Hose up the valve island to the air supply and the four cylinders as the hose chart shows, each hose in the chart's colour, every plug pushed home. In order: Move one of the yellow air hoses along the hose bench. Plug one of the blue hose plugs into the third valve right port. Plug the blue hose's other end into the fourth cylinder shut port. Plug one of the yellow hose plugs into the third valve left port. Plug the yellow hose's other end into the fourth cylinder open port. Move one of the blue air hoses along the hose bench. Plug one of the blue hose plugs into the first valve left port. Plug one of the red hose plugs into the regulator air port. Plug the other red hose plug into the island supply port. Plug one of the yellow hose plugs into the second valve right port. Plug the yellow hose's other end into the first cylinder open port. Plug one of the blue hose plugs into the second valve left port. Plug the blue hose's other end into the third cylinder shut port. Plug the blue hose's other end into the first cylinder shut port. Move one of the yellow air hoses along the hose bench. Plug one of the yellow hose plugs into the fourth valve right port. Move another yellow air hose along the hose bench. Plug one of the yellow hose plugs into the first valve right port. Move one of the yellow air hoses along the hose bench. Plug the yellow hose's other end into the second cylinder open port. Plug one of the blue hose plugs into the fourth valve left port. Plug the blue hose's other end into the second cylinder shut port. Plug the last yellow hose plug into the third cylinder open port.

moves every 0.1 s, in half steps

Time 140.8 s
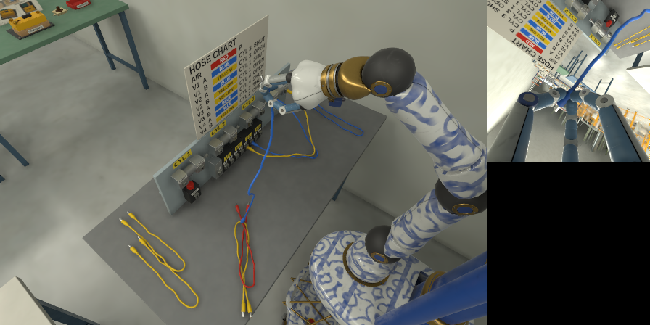C552 R512598380433553552446512417006t500486645i506507644m495509642e607622328

R596500560498500498500
R598502562
R598502562498502498500
R596500560e524506490
R596502562
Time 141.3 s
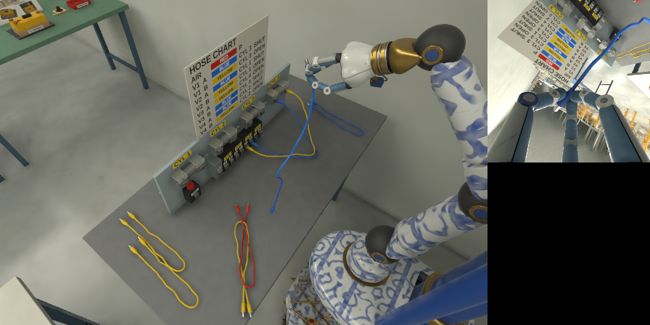C552 R539599397433554551446512417006t500486645i506507644m495509642e618624324

R596502562498502500500t499521487i484487487m515484486
R596502562t499522487i482486486m516484485
R594500562t499523486i481485484m517483483
R596500562498504498500t499523486
R596502562t499523486
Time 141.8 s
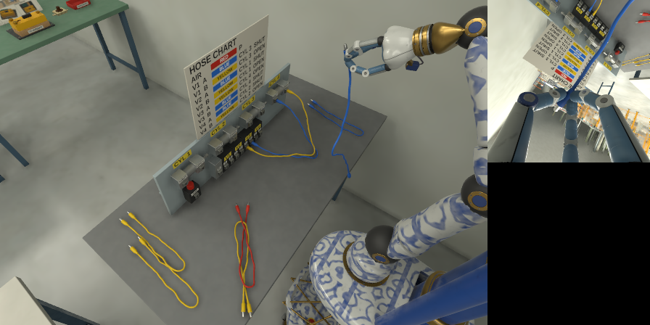C552 R566599414434555551445510417006t500487645i506507644m495509642e622624327

R592504560
R578512552498502498500
R564524546496502496500
R542538536496502492500
R522554524494502490500
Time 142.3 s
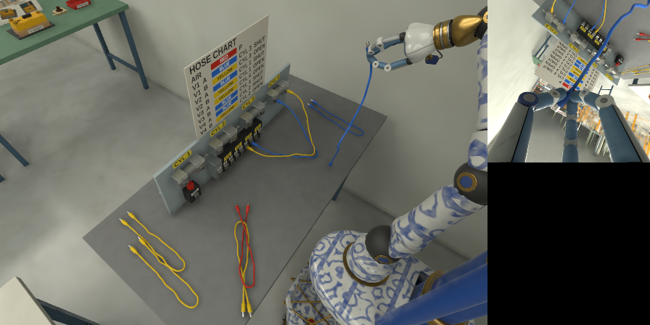C552 R583607426436559549445509417006t500487645i506507644m495509642e621624335

R500568510492502490500
R484578502492502488500
R474582498490500486500
R468584496490500486500
R462586496490500486500t499522486i481486485m517482483
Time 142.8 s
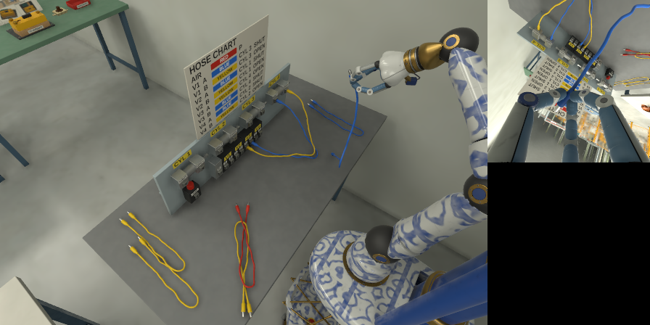C552 R577629426443570544446508417005t500487645i506507644m495509642e624624329

R458582494488500484500t499522486i479484481
R450582494488500484500
R446582494488502486500
R446580494490500486500
R444580494490500486500
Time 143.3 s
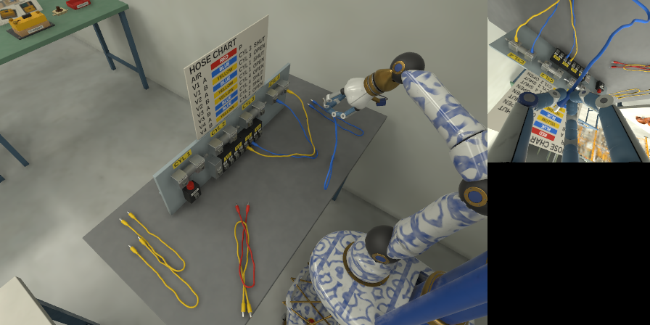C552 R563652425454581536447507416005t500487645i506507644m495509642e621624329

R444580494488500486500
R444582494488500486500
R442580492490500486500
R440578492490500486500
R436574492490500486500
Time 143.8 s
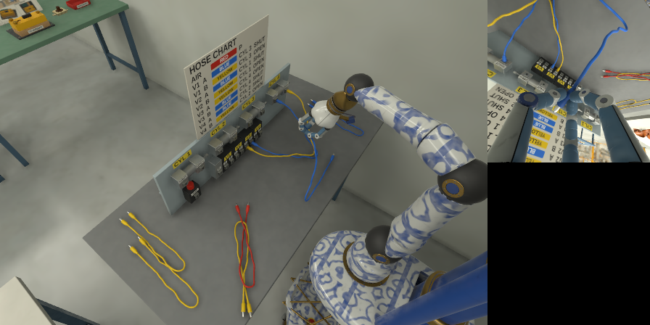C552 R547675423465590527447505415005t500487645i506507644m495509642e611622334

R432572492490500488500t499521487i480484482
R432570490490500488500
R430570488490500488500
R426568490490500488500
R426566490492500488500
